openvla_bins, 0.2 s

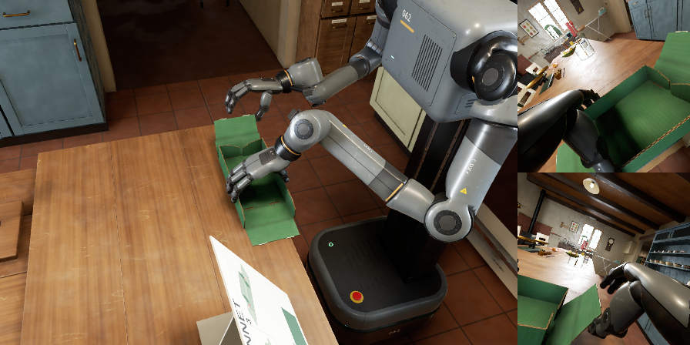R -46 -164 1185, -53 81 27, -82 -41 -40, 59, tips 17 9 124, 27 85 125, 6 85 124, -16 85 121. L -2 31 1057, -4 65 76, 97 -16 18, 96, tips 17 24 116, 31 -119 115, 6 -117 119, -19 -116 116. Base. Camera 799, 3 -72 -70

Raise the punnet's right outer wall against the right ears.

127 131 115 133 139 117 157 128 128 128 128 128 128 128 128 128 128 128 128 128 128 128 128 128 128 255 128 128 129 128 129 128 128 129 129 128 128 128 128 128 128
